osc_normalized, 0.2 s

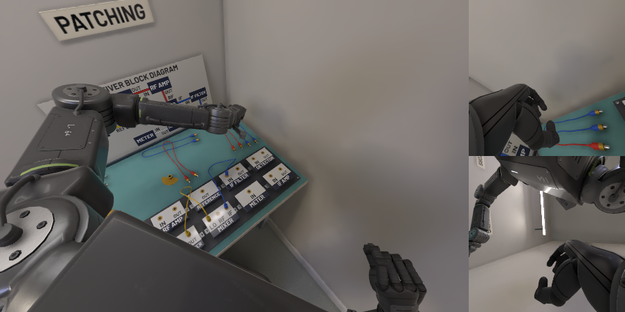R 277 -187 1086, 91 42 8, -24 35 91, 12, tips 14 22 90, 14 57 91, 5 36 63, -8 34 55, -18 33 50. L 598 203 992, 35 6 -93, -93 11 -35, 12, tips 14 -22 90, 14 -57 91, 5 -36 63, -8 -33 56, -18 -32 50. Base. Head 22 53. Camera 120 29 1450, 55 23 -80, 38 -92 0

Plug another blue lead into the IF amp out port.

[0.000, 0.000, 0.000, 0.000, 0.000, 0.000, 0.70, 0.000, 0.000, 0.000, 0.000, 0.000, 0.000, 0.000, 0.000, 0.000, 0.000, 0.000, 0.000, 0.000, 0.000, 0.000, 0.141, -0.133, -0.234, -0.054, 0.186, 0.044, 0.69, 0.000, 0.000, 0.000, 0.000, 0.000, 0.000, 0.000, 0.000, 0.000, 0.000, 0.000, 0.000, 0.000, 0.000, 0.000, 0.000, 0.000, 0.000, 0.000, 0.000]
